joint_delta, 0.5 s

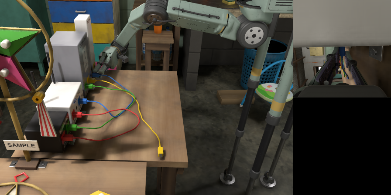R joints -2 106 141 79 -71 -114 -55, 816 12 842, 23 96 -13, -1 -13 -99, 14. Torso joints 613. Base. Camera 579 1016 1387, 3 -83 -55, -100 -4 0

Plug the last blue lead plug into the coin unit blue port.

R505490509473527522524486 B500500500
